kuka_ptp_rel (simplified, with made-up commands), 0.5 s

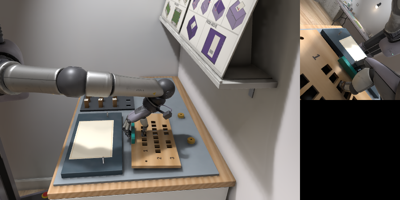R joints 102 44 57 54 -56 -111 -160, 476 -330 36, 0 0 -100, -97 26 0, 31, tips 13 17 104, 17 61 105, 3 61 105, -11 60 102. Torso joints 754. Base. Camera 250 -996 552, 34 82 -47, 93 -37 3

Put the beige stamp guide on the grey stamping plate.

PTP_REL {A1 3.61, A2 0.25, A3 -0.22, A4 0.53, A5 0.68, A6 -3.02, A7 0.87}
GRIP(16.2)
SET_thumb({thumb_x -1.0, thumb_y 0.1, thumb_z -0.7})
